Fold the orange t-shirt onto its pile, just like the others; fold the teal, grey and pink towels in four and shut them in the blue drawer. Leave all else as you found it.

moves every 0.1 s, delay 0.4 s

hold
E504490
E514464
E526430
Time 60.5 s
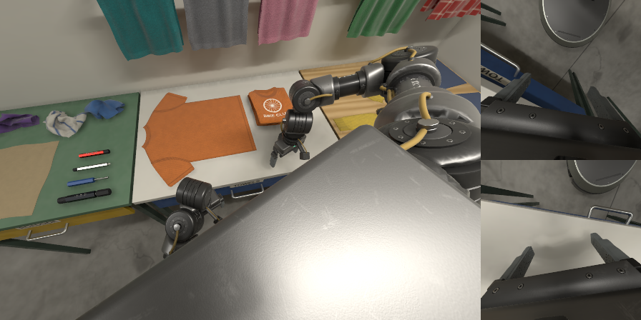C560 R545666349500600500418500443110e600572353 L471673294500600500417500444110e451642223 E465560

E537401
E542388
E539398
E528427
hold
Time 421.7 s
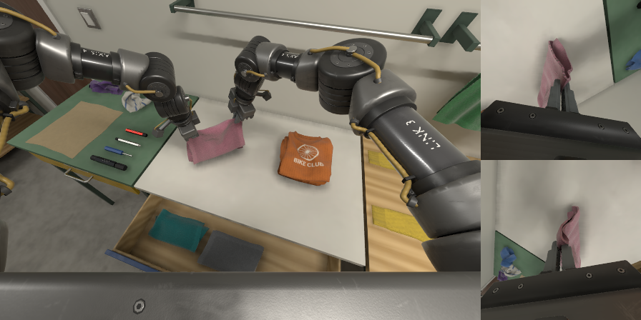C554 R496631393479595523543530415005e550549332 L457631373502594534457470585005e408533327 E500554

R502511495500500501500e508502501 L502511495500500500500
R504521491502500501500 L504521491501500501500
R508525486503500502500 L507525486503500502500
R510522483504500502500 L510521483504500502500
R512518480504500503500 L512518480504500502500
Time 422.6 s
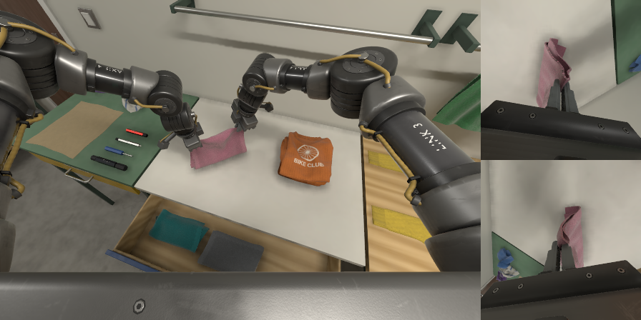C554 R499640388477594526542534416005e559553332 L459640368500593537458466584005e411539329 E500554

R510516481503500502500 L510516481503500502500e517519504
R509517482503500501500 L510517481503499501500e514525502
R508516482503500501500 L509516482503499501500e514525503
R508516483503500501500 L508516482503500502500
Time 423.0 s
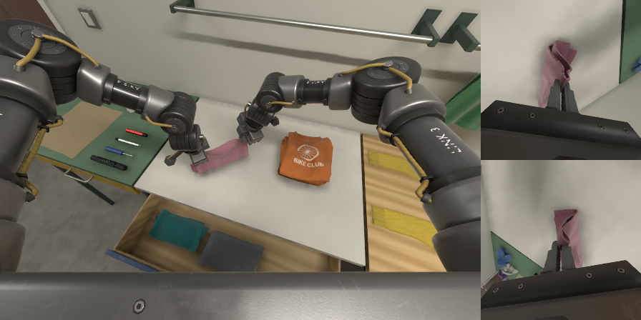C554 R503646379474591531541540418005e572557333 L463646360498590542459460582005e418543331 E500554

R509516483503500502500 L508516483503500502500
R509516484 L509516484503500502500
R508515486502500502500 L508515486
R505510490 L505510491502500501500
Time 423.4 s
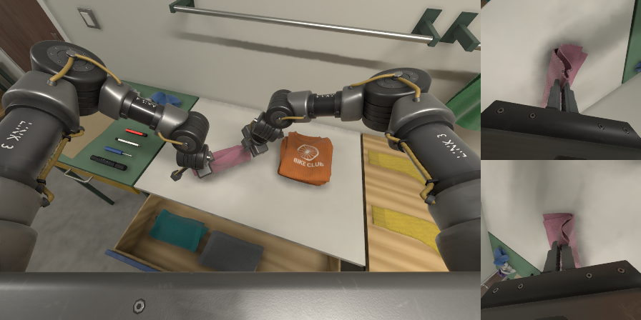C554 R507652372473590535540544420005e579562331 L467652352496589546459456580005e423552332 E500554

hold
hold
R499500500
hold
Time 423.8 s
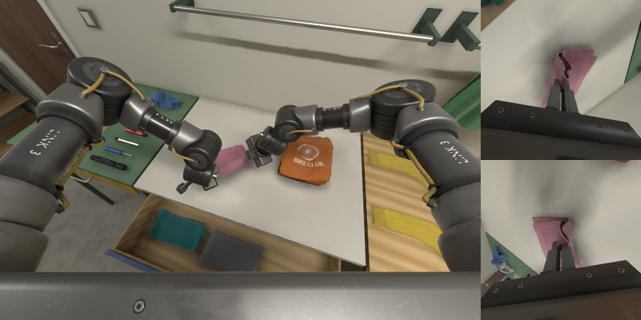C554 R510658366471588538539547421006e584567330 L470658346494587549461453579005e432558333 E500554

R500500500501500500500
hold
L500499500
hold
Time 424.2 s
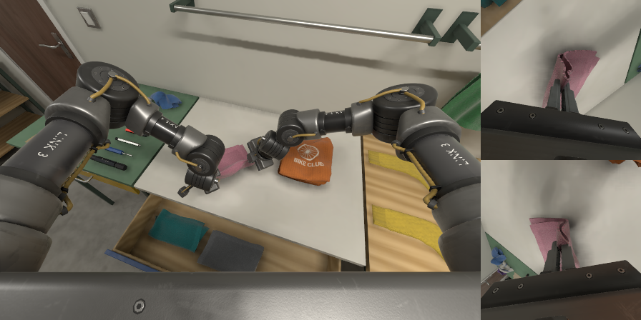C554 R511659365470588538539548421006e586568329 L471659345494586550461452578005e434560333 E500554

hold
hold
R497493506499500499500e492491503 L497493506499500499500
R493486513498500499500e487485505 L493486513498501499500
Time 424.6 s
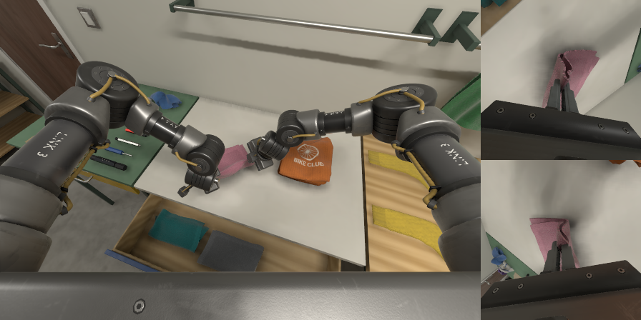C554 R510659365470587539539548422006e586568329 L471659345494586550461452578005e433560333 E500554

R490481518498501499500 L490482518498501499500
R490482517497501499500 L489484517498501499500
R491481517498501499500 L490483518498501498500
R493481517498501498500 L492482519497501498500
R493481517498501498500 L491482519497501499500
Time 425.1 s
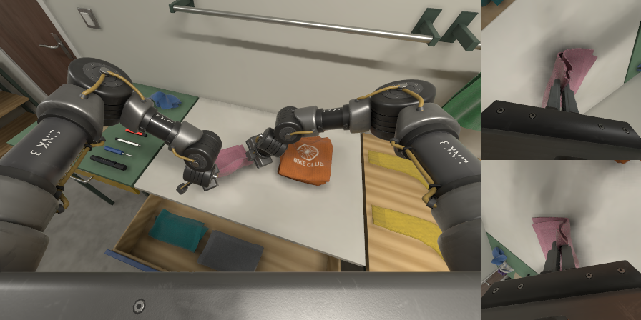C554 R509658366471588538539547421006e583565330 L470658346494587549460453579005e429557333 E500554

R491480517497502499500 L491482519497501499500
R491480518497502499500 L490483520497502498500e482484496
R491480519497502498500 L490482521497502498500
R491479519496502498500 L490481521497502498500
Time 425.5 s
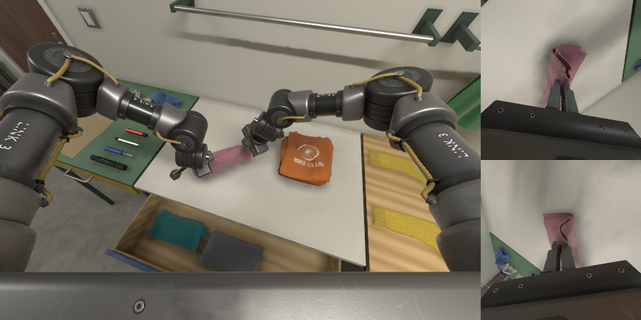C554 R506650374473590535539543419006e578560332 L466650354497589546461457581005e420550332 E500554

R492479518496502498500 L490482521496502498500
R493479518496502498500 L491483521496502498500
R493481516496503498500 L492485521496503498500
R494482515497503499500 L492487520496503499500
